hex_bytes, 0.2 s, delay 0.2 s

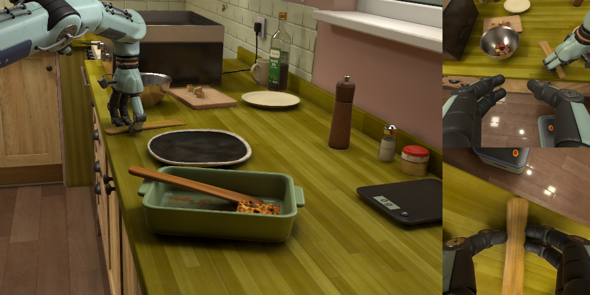R -242 466 1435, 0 100 0, -58 0 81, 29, tips 0 -27 159, 15 24 159, -15 25 160. L -446 266 1568, 57 79 24, 39 0 -92, 42, tips 0 33 177, 15 -31 178, -15 -32 178. Camera 471, 1 33 94, 100 -4 0

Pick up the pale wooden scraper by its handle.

8157F6800800800800E8780076F842800879833800880830800800800800800800B7F800800800800800800800800800
